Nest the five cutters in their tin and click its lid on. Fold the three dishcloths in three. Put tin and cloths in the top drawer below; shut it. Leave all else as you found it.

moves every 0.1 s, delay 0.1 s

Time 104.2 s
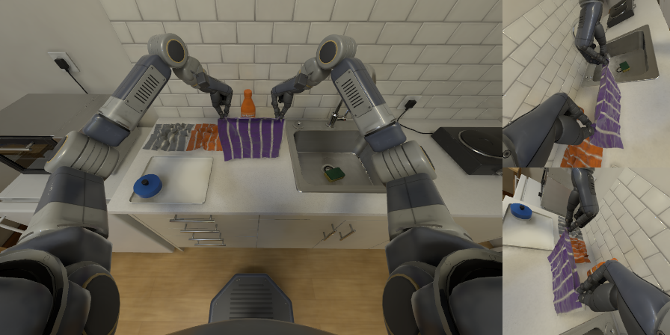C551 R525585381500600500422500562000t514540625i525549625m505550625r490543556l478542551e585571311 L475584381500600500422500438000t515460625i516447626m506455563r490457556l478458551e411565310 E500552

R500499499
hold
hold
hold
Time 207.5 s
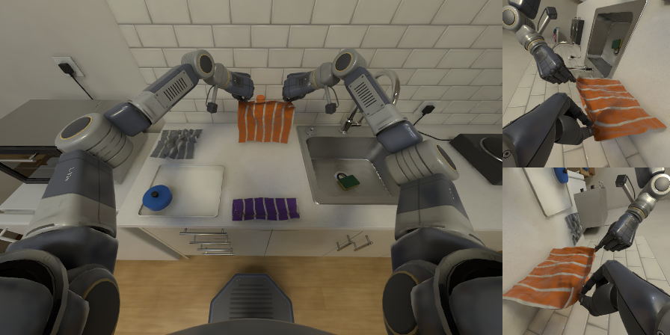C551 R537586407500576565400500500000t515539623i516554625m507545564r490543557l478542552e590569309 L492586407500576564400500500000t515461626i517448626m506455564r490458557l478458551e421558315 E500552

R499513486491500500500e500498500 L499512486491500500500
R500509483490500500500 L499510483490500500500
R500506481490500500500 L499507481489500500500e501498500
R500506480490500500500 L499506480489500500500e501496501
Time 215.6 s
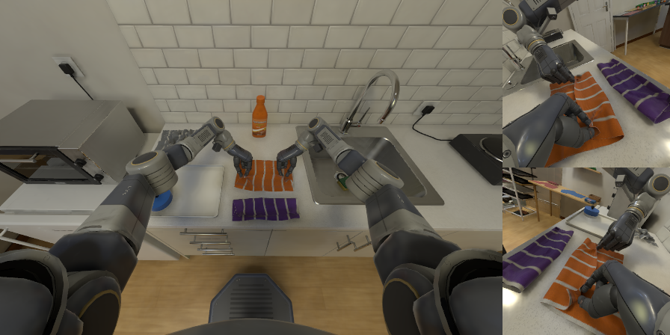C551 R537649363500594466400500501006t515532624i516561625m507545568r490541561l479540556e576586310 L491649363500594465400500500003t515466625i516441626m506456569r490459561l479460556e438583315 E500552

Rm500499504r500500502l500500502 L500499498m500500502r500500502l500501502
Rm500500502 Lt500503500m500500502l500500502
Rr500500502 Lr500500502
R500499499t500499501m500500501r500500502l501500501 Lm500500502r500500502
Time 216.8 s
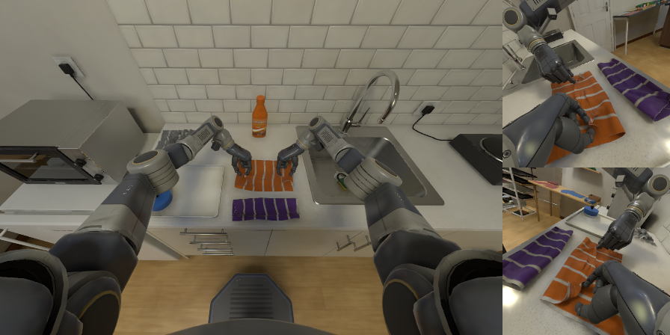C551 R538649364500594466400500501019t515523625i515570625m506544574r490541566l478539559e575585311 L490648364500594465400500500003t516465622i516439623m507457570r490459562l479461556e439582315 E500552

R501491499502500500500e506494500 L499491498502500500500m500501503r500500504e492494501
R501489498503500500500 L498489497504500500500m500500504
R500487496505500500500 L499487496505500500500l500500502
R500487493506500500500 L499487494505500500500
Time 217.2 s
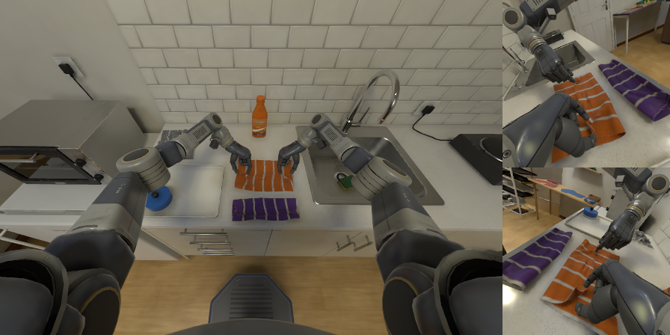C551 R538645364500595469400500501019t515523625i515570625m506544574r490541566l478539559e579584310 L489645364500595470400500500017t515476624i515430625m507457573r490460565l479461559e434580315 E500552

R500490491505500500500 L499489491505500500500
R500493489504500500500 L500493488505500500500
R499497485503500500500 L500498485
R499500483503500500500 L500500483502500500500
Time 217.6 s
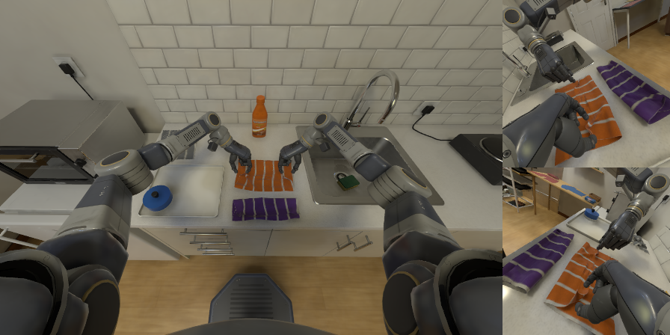C551 R538641361500597477400500500019t515523625i515570625m506544574r490541566l478539559e588586304 L489641361499597477400500501018t515476624i515430625m507457574r490459566l479461560e424580312 E500552

R500501482502500500500 L499501483503500500500
R500500485501500500500 L499500485e487501494
R499500489501500500500 L500500488501500499500e492500496
R499500493 L500500493
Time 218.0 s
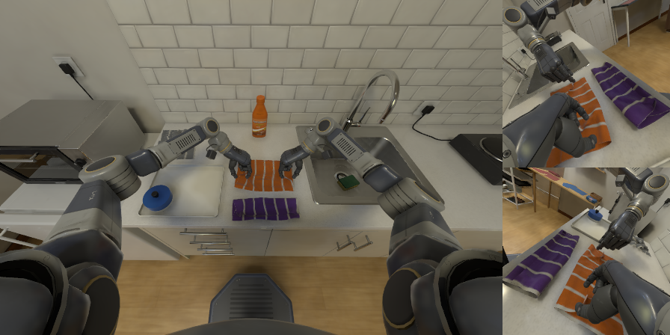C551 R538641354500598480400500500019t515523625i515570625m506544574r490541566l478539559e594590298 L489641354499598480400500501018t515476624i515430625m507457574r490459566l479461560e416581309 E500552

L499500497500500500500
hold
hold
L500499499
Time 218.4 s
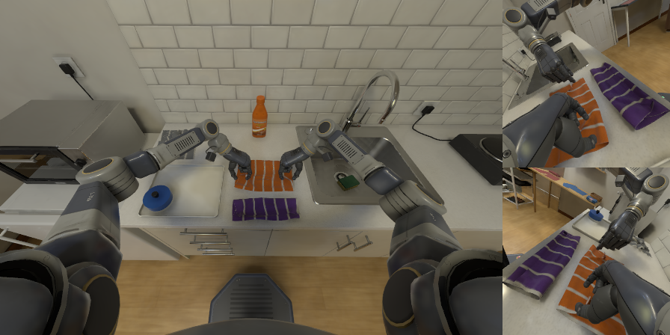C551 R538642353500598480400500500019t515523625i515570625m506544574r490541566l478539559e595591297 L489642353500598480400500501018t515476624i515430625m507457574r490459566l479461560e415581308 E500552

R500499498501500500500
hold
L500499499
L500500500
hold
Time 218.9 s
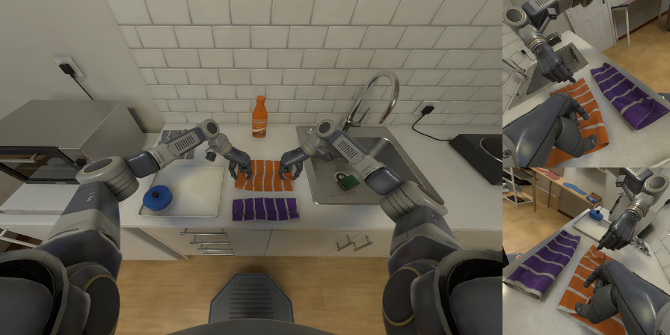C551 R538642353500598480400500500019t515523625i515570625m506544574r490541566l478539559e595591296 L489642353500598480400500501018t515476624i515430625m507457574r490459566l479461560e415581308 E500552

hold
hold
R498501499 L501501499501500500500
R497503500501500500500 L502503499
R496506501502500500500 L504506500502500500500
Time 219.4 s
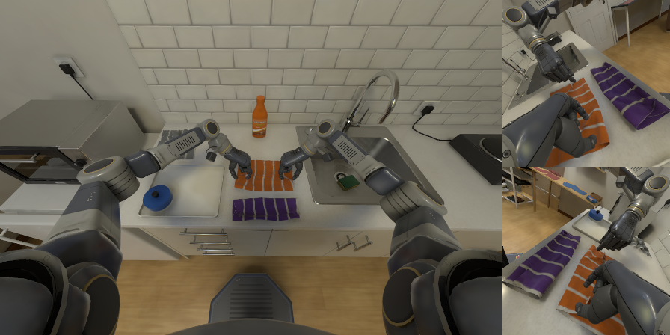C551 R538642353500598480400500500019t515523625i515570625m506544574r490541566l478539559e595591297 L489642354500598480400500500018t515476624i515430625m507457574r490459566l479461560e415582308 E500552

R495509502502500500500 L505509502
R494510501502500500500 L506510502502500500500
R494509502502500500500e496501503 L506509502503500500500
R495508504503500500500e496499504 L504507503503500500500
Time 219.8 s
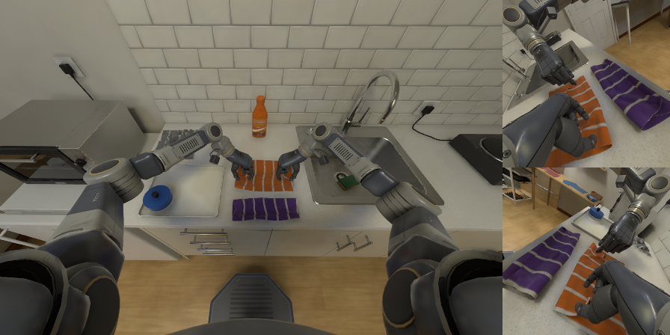C551 R536646355500599483400500500019t515523625i515570625m506544574r490541566l478539559e593593297 L492646355500598483400500501018t515476624i515430625m507457574r490459566l479461560e417583308 E500552

R497506506503500500500 L502506506503500500500
R500504508503500500500 L500504508503500500500
R501502510503500500500 L498502510503500500500
R502501511503500500500 L498502511503500500500
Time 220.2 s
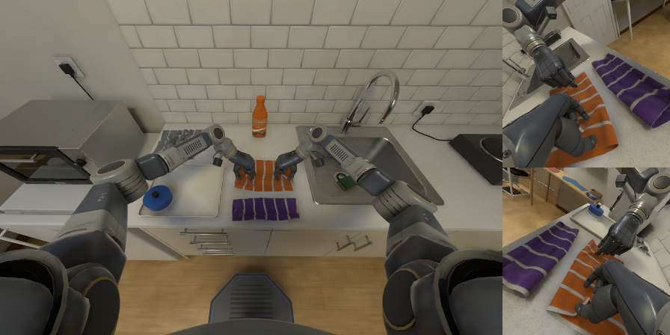C551 R535649357500599486400500500019t515523625i515570625m506544574r490541566l478539559e592593298 L493649357499599486400500501018t515476624i515430625m507457574r490459566l479461560e420585309 E500552

R502501511503500500500 L498501510503500500500
R503500510504500500500 L496500509503500500500
R504499509504500500500 L495499510504500500500
R505499509504500500500 L496499510504500500500
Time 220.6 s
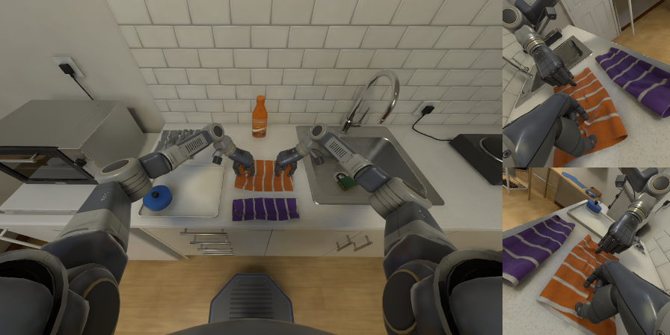C551 R536650363500600492400500500019t515523625i515570625m506544574r490541566l478539559e590592300 L492650363499600491400499501018t515476624i515430625m507457574r490459566l479461560e422585310 E500552

R504500510504500500500 L496500510504500500500
R504499510504500500500 L496500509504500500500e503497503
R505498509504500500500 L496499509504500500500e503496503
R504496508505500500500 L496495509505500500500
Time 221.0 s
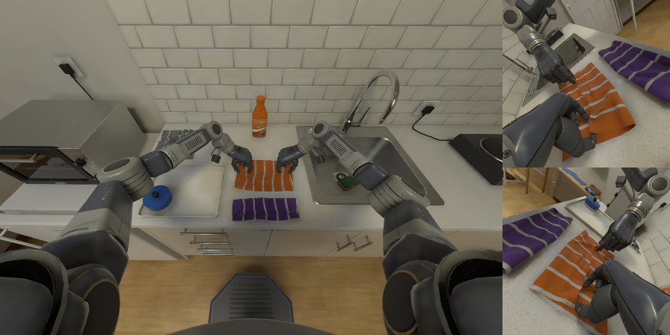C551 R538650369500600498400500500019t515523625i515570625m506544574r490541566l478539559e589591301 L490650368499600497400499501018t515476624i515430625m507457574r490459566l479461560e423584310 E500552

R503493507505500500500 L498493508506500500500
R503491506506500499500 L498492506506500500500
R503491506506500499500 L499490506506500499500
R503491506506500500500 L499490506506500500500
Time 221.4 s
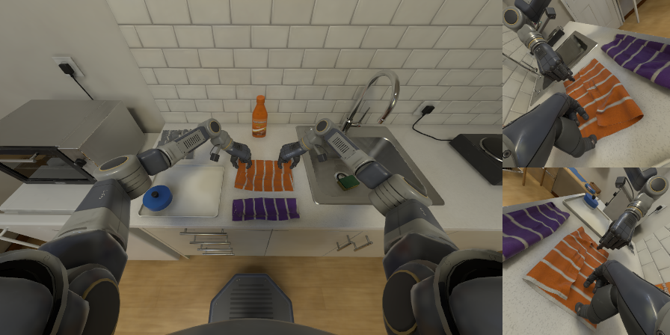C551 R540647373500600505400500500019t515523625i515570625m506544574r490541566l478539559e590590301 L489648373499600505400499501018t515476624i515430625m507457574r490459566l479461560e421582310 E500552

R503491506506500500500 L499491506506500500500
R502493504505500500500 L500493504505500500500
R501495502e502495501 L500495502503500500500
R500497500501500500500
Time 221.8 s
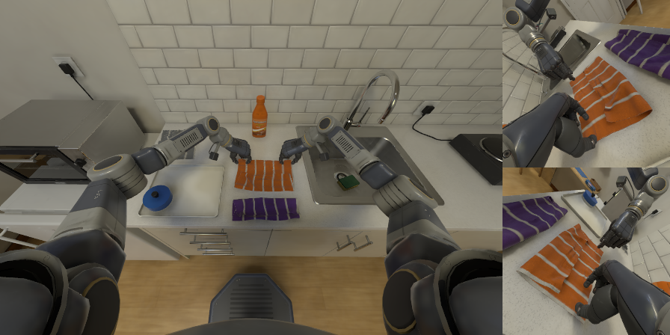C551 R541644376500599514400500500019t515523625i515570625m506544574r490541566l478539559e592590300 L489644376500599514400500501018t515476624i515430625m507457574r490459566l479461560e419581310 E500552

hold
hold
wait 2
R500500499
hold
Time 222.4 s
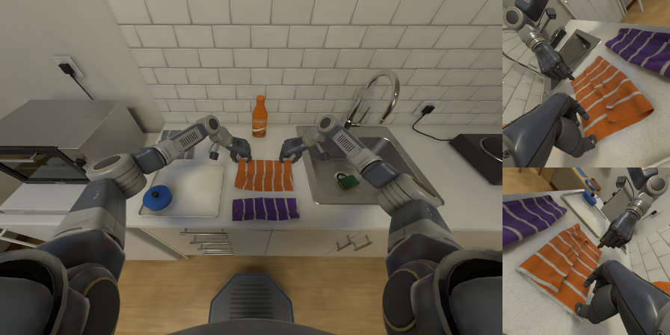C551 R541643376500599515400500500019t515523625i515570625m506544574r490541566l478539559e592589300 L489643377500599514400500501018t515476624i515430625m507457574r490459566l479461560e419581310 E500552

R499499499
hold
hold
R500501502t500498500i500502500 L501501502t500502500i499498500
R500503505 L502503507
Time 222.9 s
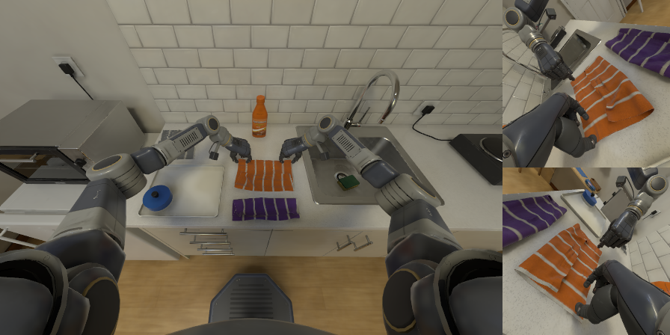C551 R541643377500599515400500500019t515523625i515570625m506544574r490541566l478539559e592589300 L489643377500599514400500501018t515476624i515430625m507457574r490459566l479461560e419581310 E500552

R500506509 L504506512499500500500
R500508513499500500500 L505508516
R501507511 L504507513
R500505506499501500500 L502504508500500500500
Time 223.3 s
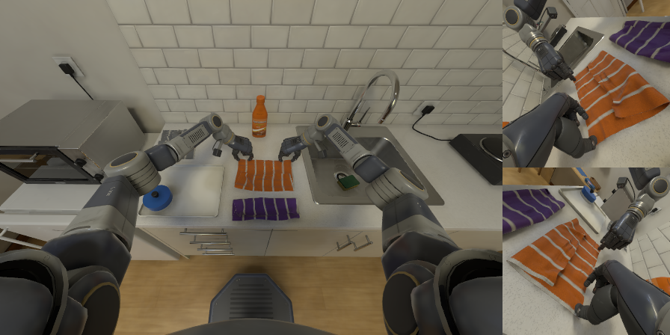C551 R541646381500599514400500500022t515521625i515572625m506544574r490541566l478539559e587588304 L491646382500599513400500501021t515478624i515428625m507457574r490459566l479461560e427582313 E500552

R500501502 L501501502
hold
hold
hold
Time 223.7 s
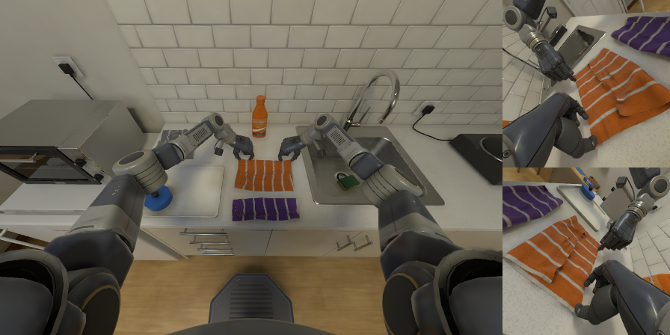C551 R542647383500599513400500501022t515521625i515572625m506544574r490541566l478539559e584587306 L491647385500599513400500501021t515478624i515428625m507457574r490459566l479461560e432582314 E500552

hold
hold
R499503498 L499503499
R500507498 L499506499
R500508499 L500507498
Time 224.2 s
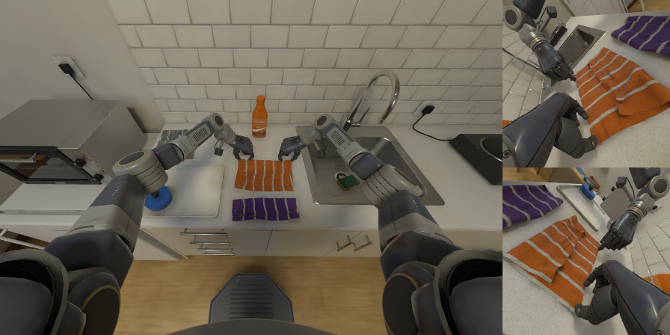C551 R542648383500599513400500501022t515521625i515572625m506544574r490541566l478539559e584587306 L491648385500599513400500501021t515478624i515428625m507457574r490459566l479461560e432582314 E500552

R499506499 L500506498
R499504498 L499505498
R500503498 L499503498
R499502498 L500501498
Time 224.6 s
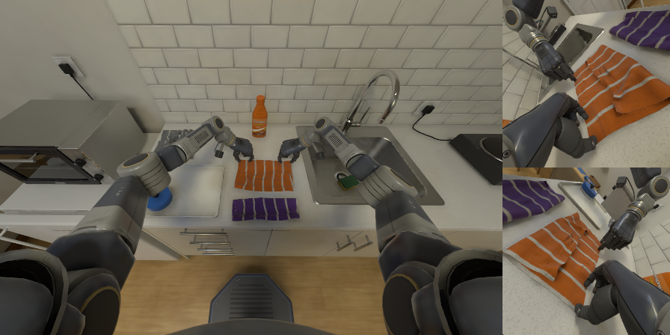C551 R542651383500599513400500501022t515521625i515572625m506544574r490541566l478539559e583588306 L491651385500599513400500501021t515478624i515428625m507457574r490459566l479461560e433583313 E500552

L501500498
R497501498 L502500499i501500500
R496501499t500501499 L504500499
R495501499 L505500499
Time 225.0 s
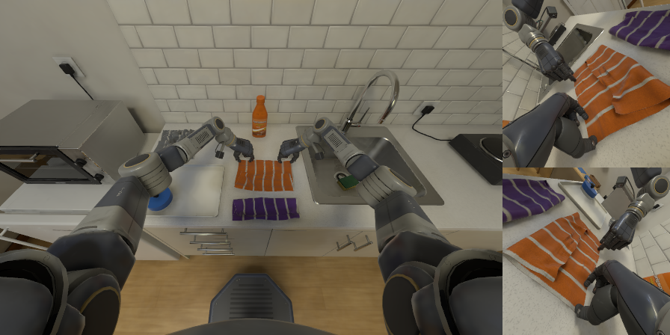C551 R541651384500599513400500501023t515520625i515572625m506544574r490541566l478539559e582588306 L492652385500599513400500501021t515478624i515429625m507457574r490459566l479461560e434584314 E500552

R494501498 L505500499i500498501
R494501498t501501500 L504500498
R495501498t501501500 L503500498
R497502498 L502502498i500498500
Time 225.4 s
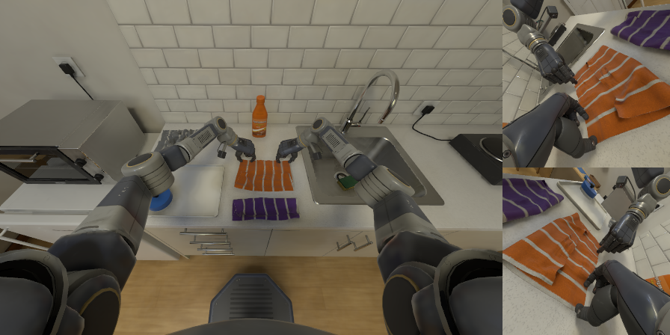C551 R539652384500599513400500501021t515521624i515571625m506544574r490541566l478539559e581588307 L494651385500599513400500501021t515478624i515429626m507457574r490459566l479461560e435583314 E500552

R499503498i499502501 L501503498
Rt501501501 Li500497500
R499503498
Ri499503500 Li500496501
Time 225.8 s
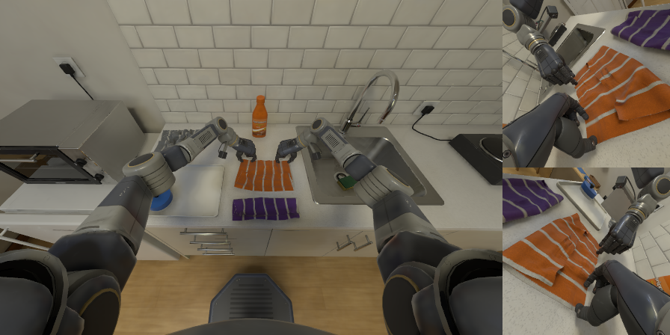C551 R539652384500599513400500501021t515522624i515571626m506544574r490541566l478539559e581589307 L495652385500599513400500500020t515478624i515429625m507457574r490459566l479461560e436584315 E500552

hold
Lt501501501
Ri500501500 Li500495501
Rt501507500i501494500 Lt500495500i499503500
Rt501506500 Lt500494500i500505500
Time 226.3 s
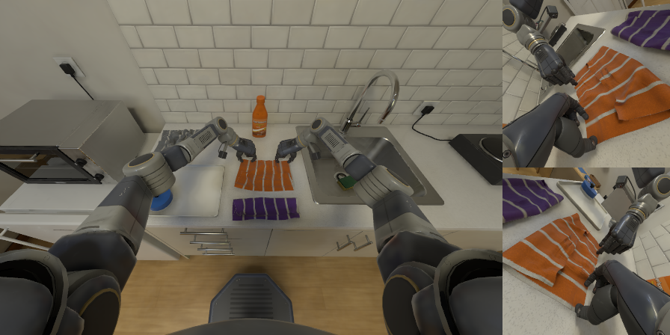C551 R539652384500599513400500501022t515521625i514573625m506544574r490541566l478539559e581589307 L495652385500599513400500500021t515478625i515428625m507457574r490459566l479461560e436584315 E500552

Rt500506500i500494500
Rt501506500i500494500 Lt501494500i501506500
Rt501506500i500494500 L498503499t501494500i501506500
Rt501506500i501493500 Li500506500
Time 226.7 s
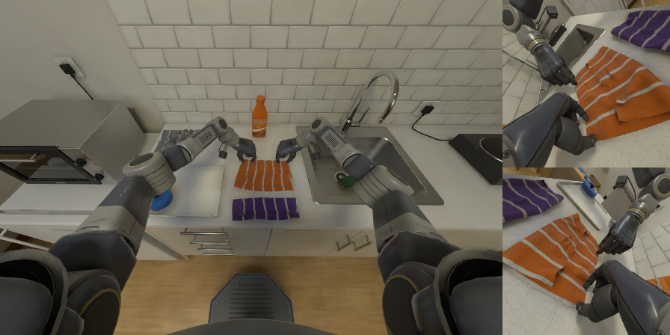C551 R538651384500599513400500501014t514526625i515568626m506544574r490541566l478539559e581589307 L495651385500599513400500501015t515474625i515432626m507457574r490459566l479461560e436584315 E500552

Rt501506500i501493500 Lt500495500i500506500
Rt501506499i501492499 Lt500494500i501507500
Rt501506499i501491499 Lt500494500i501507500
Rt500506499i501491499 Lt500494499i501508499
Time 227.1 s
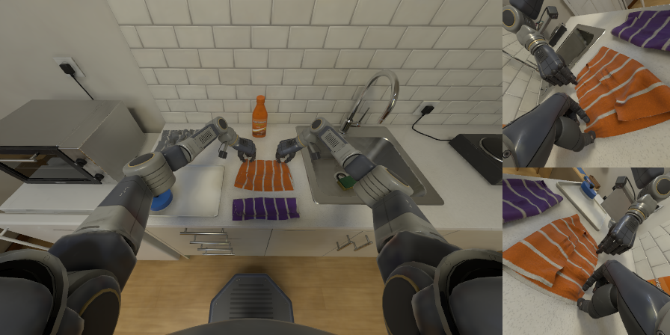C551 R538651384500599513400500501005t515533625i515562626m506544574r490541566l478539559e581589307 L495651385500599513400500501006t515468625i515437626m507457574r490459566l479461560e436584315 E500552

Rt500504500i501492499 Lt500494499i501509499
Rt500503500i501491499 Lt500495500i501508499
Rt500503500i501491498 Li501507499
Rt500504500i501491498 Lt500496500i501507499
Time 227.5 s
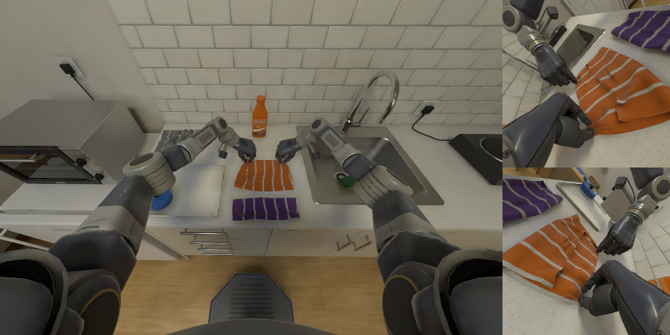C551 R538651384499599513400499501000t515538624i516557627m506544574r490541566l478539559e581589307 L495651385501599513400501501000t515461624i516444626m507457574r490459566l479461560e436584315 E500552

Rt500504500i501492498 Lt500493499i501503499
Rt501504500 Li501507498
Rt501505500 Lt502482494i503518494m500500498r500500498l500500498
Rt501506500 Lt504473488i505528487m500500497r500500497
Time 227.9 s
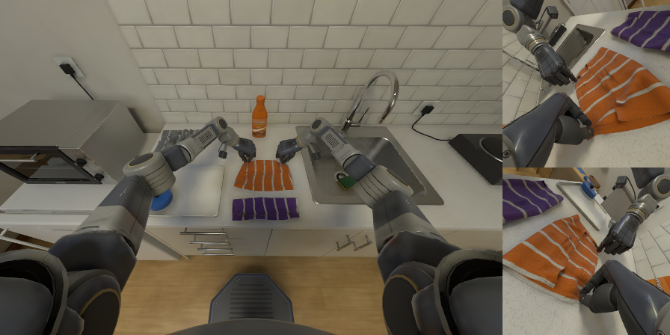C551 R538652384500599513400500501000t514541625i517551625m506544574r490541566l478539559e581589307 L495651385500599513400500501000t514461625i516445626m507457574r490459566l479461560e436584315 E500552

Lt505468485i506532484m500500497l501500497
Rt502510496i502490496m500500499r500500499 Lm500500497r500500497
Rt503522491i504477490m500500497r500500497l501500498 Lm500500497r500500497l501499497
Rt505532485i506468483 Lm500500497
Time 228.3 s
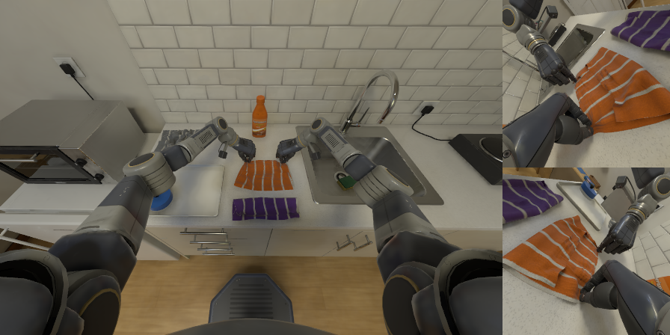C551 R538651384500599513400500501000t513542625i516552626m506544574r490541566l478539559e581589307 L495651385500599513400500501000t514460625i516446626m507456570r490460563l479461557e436583315 E500552

Rm500500497r500500497l501501497 Lm500500497r500500497l500500498
Rm500500497r500500497 Lm500500497l500500498
Rm500500497l500500498 Lm500500497r500499497l500500498
Rt510524489i504481488m500500497r500500497l500500498 Lm500500497l500499498
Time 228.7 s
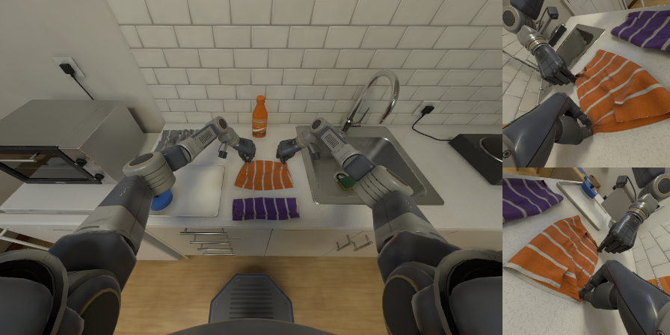C551 R538652384500599513400500501000t508547623i518546624m506544570r490541562l479540557e581589307 L495651385500599513400500501000t514460625i516446626m507456567r491460560l479460554e436584315 E500552

Rm500500497l500500498 Lm500499498r499499498l500499498
Rm500500497r500501497l500501498 Lr499499499
Rm500500497l500501498 Lm500499499r499499499l500499499
R500499498501499500500m500500497r500501498l500501498 L499502498r500499499e501497501
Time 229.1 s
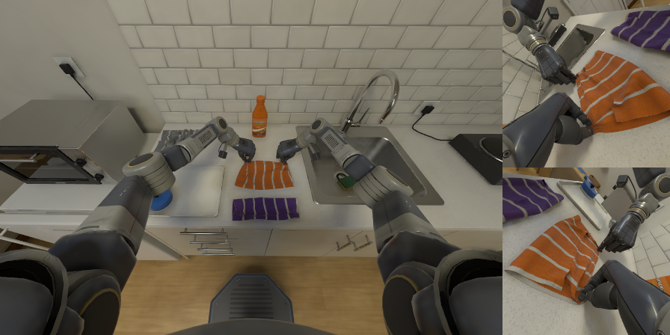C551 R538652384500599513400500501000t508551622i519538621m506546568r490541558l478541553e581589307 L495651385500599513400500501000t514460625i516446626m507456563r490458557l478459551e436583315 E500552

R500497497m500500497r500501498l500501498 L499500497501500500500r500499499
R500494496502500500500 L498496496502500500500
R500491495503500500500r499501499 L498492494503500500500t504471487i505530486
R500489493503500500500 L499489493503500500500t503479492i503522491
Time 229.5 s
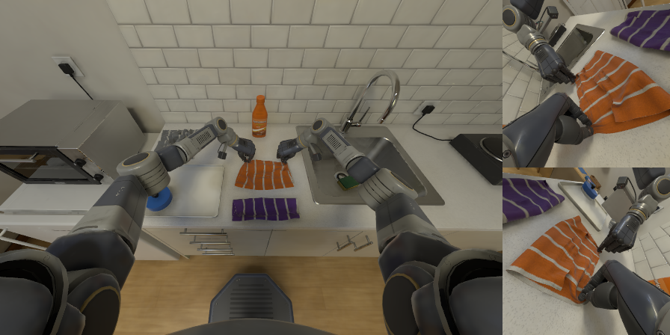C551 R538651382500599515400500500000t508552622i519538621m506547567r490542556l478542551e583589305 L494651384500599515400500501000t514460625i516446626m507455563r490457556l478458551e433583313 E500552

R500489493503500500500 L499489492503500500500t503484494i503517493
R500490494503500500500e509498495 L499489493504500500500
R500490494503500500500e509498495 L499490494503500500500
R500490494503500500500t507491503i498512505m500497500r500499503l501498503e508500494 L499490495503500500500i499518493
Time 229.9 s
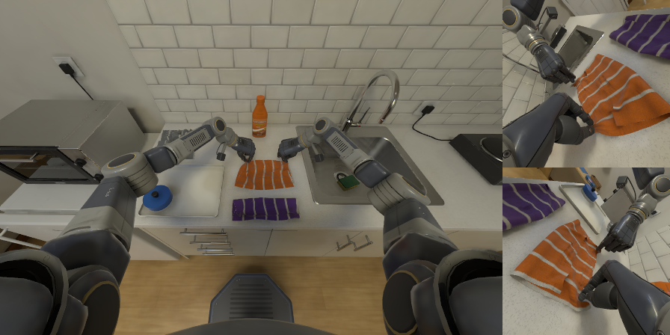C551 R539646381500598520400500500000t508552622i519538621m506547567r490543556l478542551e589590302 L494646382500598520400500501000t516460625i521445627m507455563r490457556l478458551e426582312 E500552

R500491494503500500500m500496503r500498506l501498505e507501494 L499490494503500500500
R500492495503500500500m500497505r500498507l501498506e506500496 L500492494503500500500
R500494496t507494502m500499505r500499505 L499495496
R500496498501500500500m500500504r500500504l500499503 L499497498
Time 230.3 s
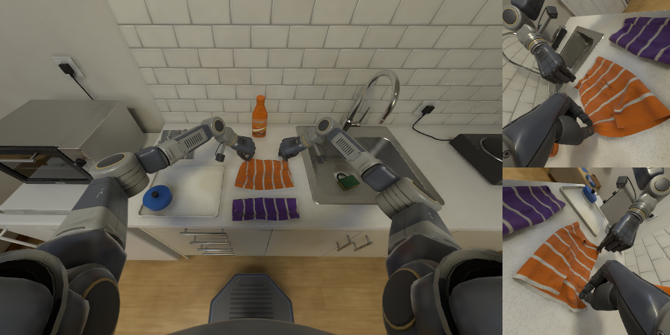C551 R539642379500597524400500500000t507548622i518543623m506544570r490540563l479540557e593590299 L494642380500597524400500501000t515460625i518445627m507455563r490457556l478458551e421581311 E500552

Ri500508502
Rt506495503m500500502
Ri500508503 L500499498
Rt505495502l501500501
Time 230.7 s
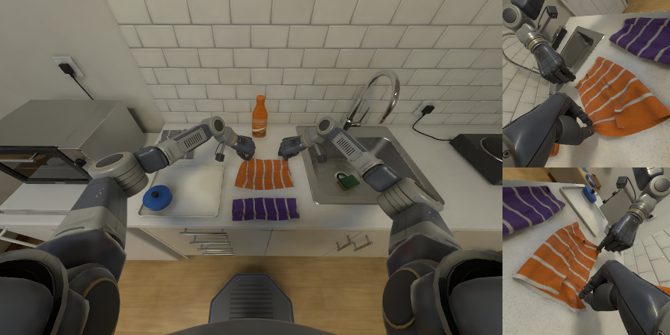C551 R539642379500597525400500500000t508547622i519543623m506544574r490540565l478539559e593590298 L494642380500597524400500501000t515460625i518445627m507455563r490457556l478458551e420580311 E500552

hold
Ri500507502
hold
Rt504499500i501503501
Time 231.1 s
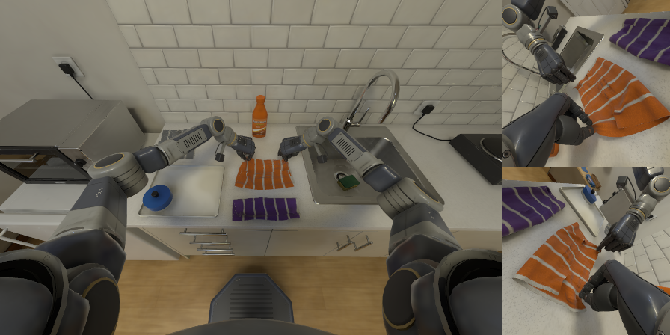C551 R539642379500597525400500500000t508547622i519544623m506544574r490540566l479539560e593590298 L494642380500597524400500501000t515460625i518445627m507455563r490457556l478458551e420580311 E500552

Ri502504502m500500499r500500499l500500499
R499500499t504492502i502509503
R499501500499500500500t503480503i500520504r501500500
R499501502498500500500t503475502i499525503m500500501r500500501l500500501
R500501503498500500500t502481501i498520501
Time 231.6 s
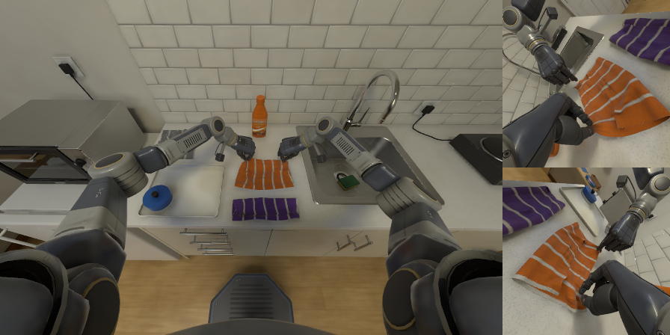C551 R539642379500597524400500500000t510541623i521552625m506544573r490540565l479539559e593590299 L494642380500597524400500501000t515460625i518445627m507455563r490457556l478458551e420580311 E500552

R500502503497500500500t501490500i498511499
R500502503497500500500t501496500i498504499
R499502503498500500500t502499500i498501499
R499502503498500500500i498500500
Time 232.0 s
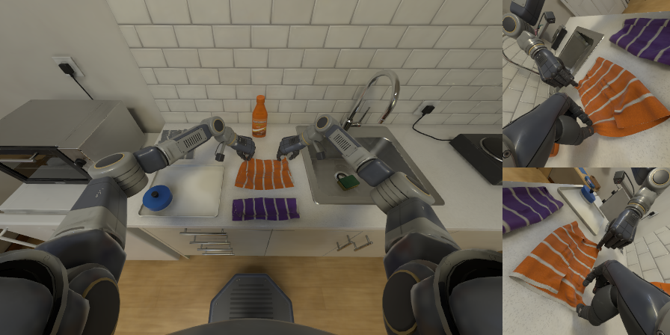C551 R539644381500598519400500500021t513522624i518572626m506544574r490540566l478539560e590589302 L494642380500597524400500501000t515460625i518445627m507455563r490457556l478458551e420580311 E500552

R500502503497500500500
R500502503497500500500i499500500
R499502503498500500500
R499502503498500500500t501500501i499499500
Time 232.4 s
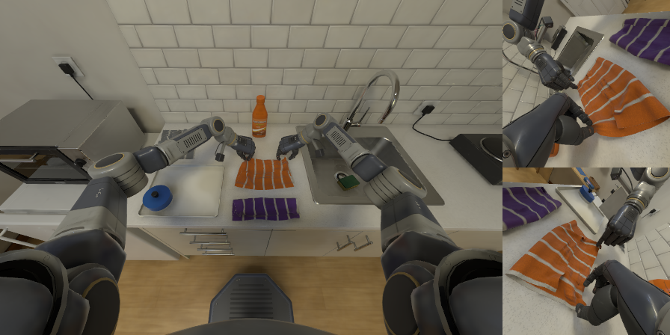C551 R539645383499599516400499500021t514522624i516572626m506544574r490540566l478539560e586587305 L494642380500597524400500501000t515460625i518445627m507455563r490457556l478458551e420580311 E500552

R499501502t501500500
R500500501499500500500
hold
hold
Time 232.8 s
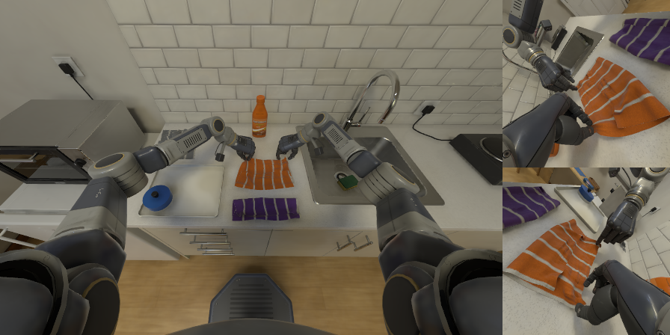C551 R539646384499599513400499500020t515522624i516571626m506544574r490540566l478539560e583586307 L494642380500597524400500501000t515460625i518445627m507455563r490457556l478458551e420580311 E500552

hold
R500501498
R500504498
R500506498
R500508498
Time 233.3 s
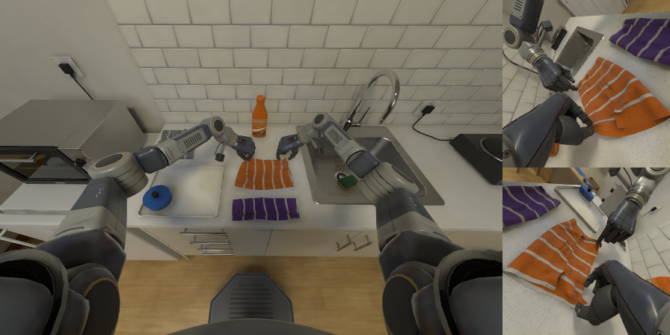C551 R539647384499599513400499500020t515522624i516571626m506544574r490540566l478539560e582586307 L494642380500597524400500501000t515460625i518445627m507455563r490457556l478458551e420580311 E500552

R500509499
R500508499
R500506498
R500504498
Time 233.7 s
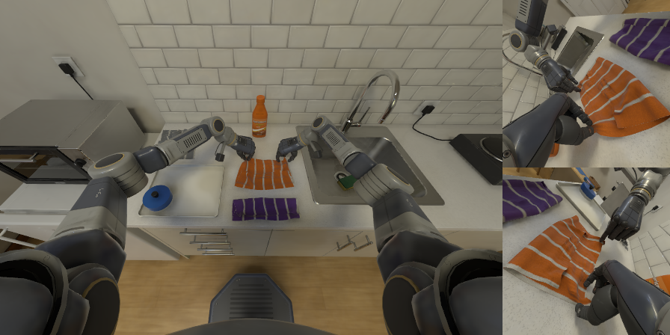C551 R539651384499599513400499500020t515522624i516571626m506544574r490540566l478539560e581588307 L494642380500597524400500501000t515460625i518445627m507455563r490457556l478458551e420580311 E500552

hold
R500502498
Ri499500500
Rt500501501
Rt500504501i499496500
